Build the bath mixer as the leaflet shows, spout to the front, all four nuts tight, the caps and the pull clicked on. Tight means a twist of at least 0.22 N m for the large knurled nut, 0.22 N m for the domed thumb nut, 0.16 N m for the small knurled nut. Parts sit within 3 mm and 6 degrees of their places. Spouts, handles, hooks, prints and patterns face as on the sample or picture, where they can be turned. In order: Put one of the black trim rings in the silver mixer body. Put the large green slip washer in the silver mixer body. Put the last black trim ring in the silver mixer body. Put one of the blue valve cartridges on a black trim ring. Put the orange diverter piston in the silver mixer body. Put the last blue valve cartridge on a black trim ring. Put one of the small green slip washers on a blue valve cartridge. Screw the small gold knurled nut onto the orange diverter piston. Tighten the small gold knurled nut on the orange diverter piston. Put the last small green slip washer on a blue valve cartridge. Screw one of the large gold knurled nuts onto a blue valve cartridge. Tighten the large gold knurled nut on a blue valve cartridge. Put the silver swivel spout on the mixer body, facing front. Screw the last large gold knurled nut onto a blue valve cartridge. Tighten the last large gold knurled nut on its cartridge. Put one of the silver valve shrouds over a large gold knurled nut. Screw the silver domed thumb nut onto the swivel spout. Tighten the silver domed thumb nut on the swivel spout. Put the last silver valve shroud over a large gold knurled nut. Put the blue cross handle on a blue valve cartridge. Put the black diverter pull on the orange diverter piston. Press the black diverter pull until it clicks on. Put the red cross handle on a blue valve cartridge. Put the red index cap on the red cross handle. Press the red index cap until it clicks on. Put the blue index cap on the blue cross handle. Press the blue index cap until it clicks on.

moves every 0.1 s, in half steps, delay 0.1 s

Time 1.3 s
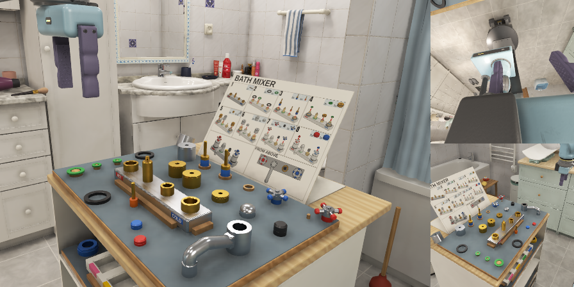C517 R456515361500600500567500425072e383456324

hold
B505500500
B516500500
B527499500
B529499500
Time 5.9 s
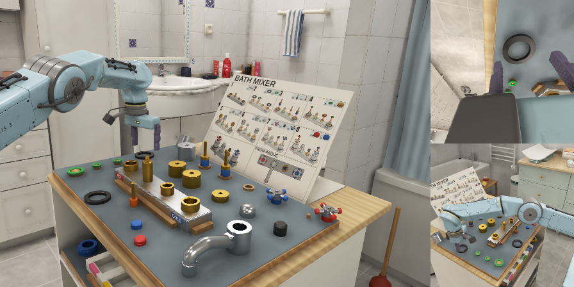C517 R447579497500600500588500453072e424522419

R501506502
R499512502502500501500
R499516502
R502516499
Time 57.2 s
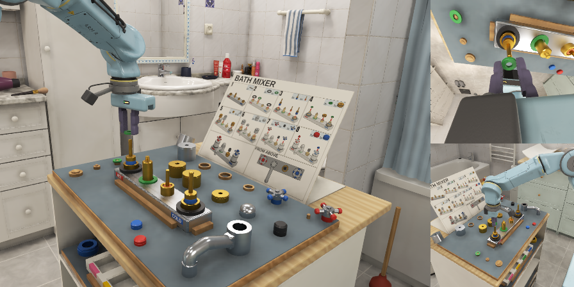C517 R451555450500600501588500453022e425476378

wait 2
R500504500
R502510499
R502516499
R502522499
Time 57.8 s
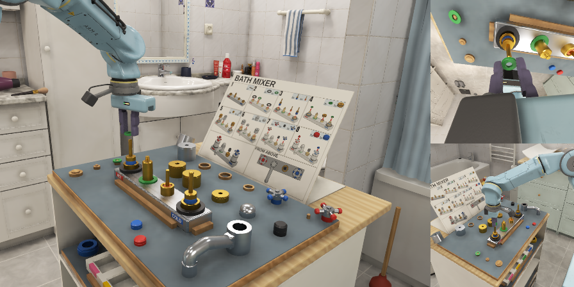C517 R452556450500600501588500453022e426476378

R500532500
R500540500
R500542500
R500538500
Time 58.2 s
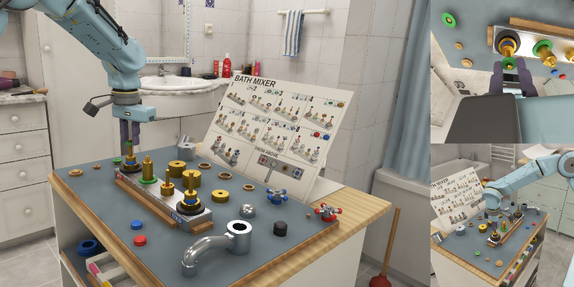C517 R452563450500600500588500453022e427477380

R500530500
R498518501
R498508501
hold
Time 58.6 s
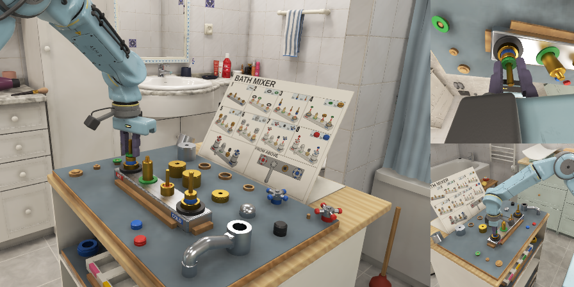C517 R452570450500600501588500453022e429479382

hold
R502500499500502500511
hold
R500500500500502500500
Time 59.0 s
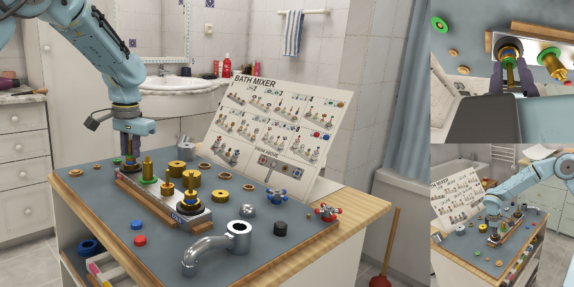C517 R452570450500600500588500453027e429479382

hold
hold
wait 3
R498486501
R498470501
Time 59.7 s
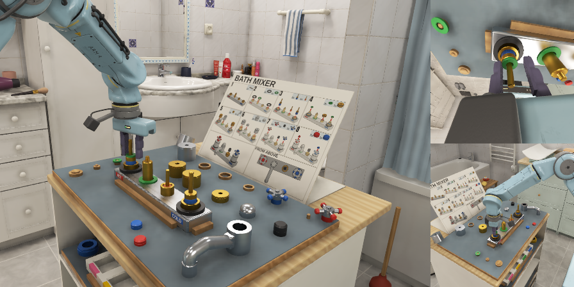C517 R452570450500600500588500452033e428479382

R504442499500496500500
R515426494500488500519
R535432483500478500500
R555454473500466500500
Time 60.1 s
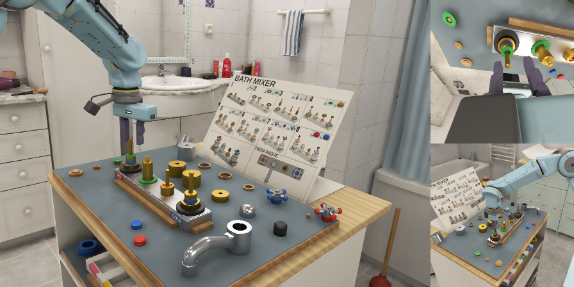C517 R453559449500600501590500456033e427476378

R573490464500456500500e542504473
R580520460500448500500
R586540458500446500500
R584546458500446500500
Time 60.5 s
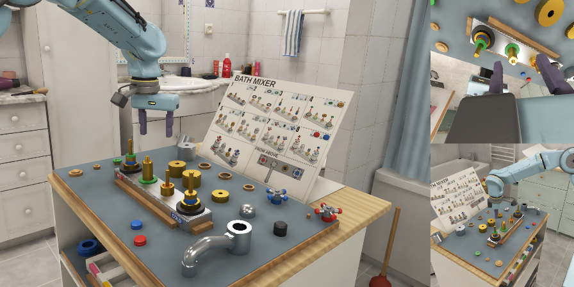C517 R467555442500600501599500486052e434477372

R586548458500446500500
R584546458500448500500
R580546461500448500500
R578544462500450500500
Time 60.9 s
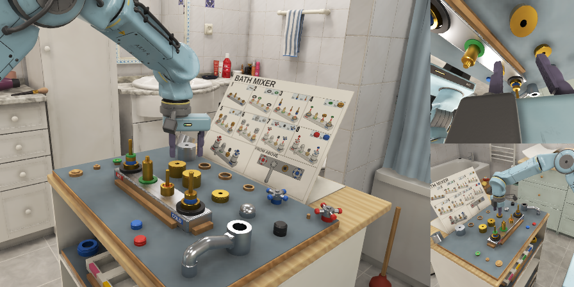C517 R486565433500600500597500526052e447483368

R569542465500456500500
R558536470502462499500
R546530478502470499500
R535524483499478498500
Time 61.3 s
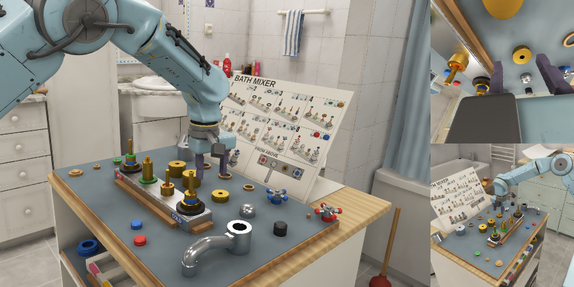C517 R501574425499600500582500557052e458490364

R522520489499486498500
R513514494500494500500
R504506499500498500500
hold
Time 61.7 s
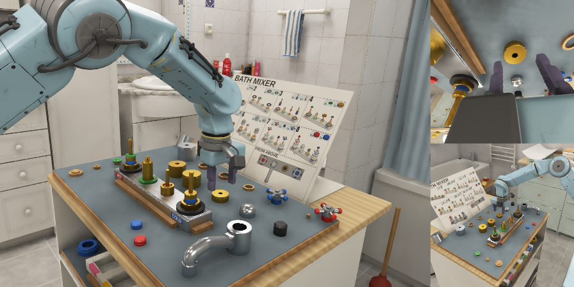C517 R507579422500600500575500567052e462494363

hold
hold
R500500500
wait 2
R500504500
R500510500
